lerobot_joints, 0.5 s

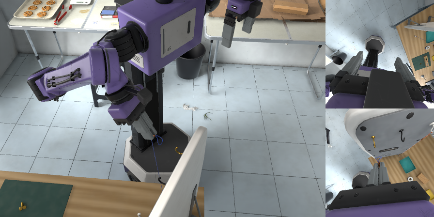R joints 111 94 105 109 63 116 -37, 441 -448 509, 48 15 -87, 29 -96 -1, 5. L joints 155 -8 54 60 26 -122 92, 420 -62 607, 0 0 -100, 0 -100 0, 94. Torso joints 821. Camera 767 -715 1077, -47 46 -75, 70 71 -1
{"right_j1.pos": 111.3, "right_j2.pos": 94.4, "right_j3.pos": 104.6, "right_j4.pos": 109.2, "right_j5.pos": 62.8, "right_j6.pos": 115.6, "right_j7.pos": -37.2, "right_grip.pos": 6, "left_j1.pos": 155.3, "left_j2.pos": -7.6, "left_j3.pos": 53.9, "left_j4.pos": 60.2, "left_j5.pos": 26.5, "left_j6.pos": -122.2, "left_j7.pos": 92.4, "left_grip.pos": 100, "t1.pos": 821.3}

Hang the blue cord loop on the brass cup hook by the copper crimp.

{"right_j1.pos": 112.0, "right_j2.pos": 89.9, "right_j3.pos": 105.0, "right_j4.pos": 106.5, "right_j5.pos": 61.5, "right_j6.pos": 116.7, "right_j7.pos": -35.9, "right_grip.pos": 6, "left_j1.pos": 155.3, "left_j2.pos": -7.6, "left_j3.pos": 53.9, "left_j4.pos": 60.2, "left_j5.pos": 26.5, "left_j6.pos": -122.2, "left_j7.pos": 92.5, "left_grip.pos": 100, "t1.pos": 821.3}
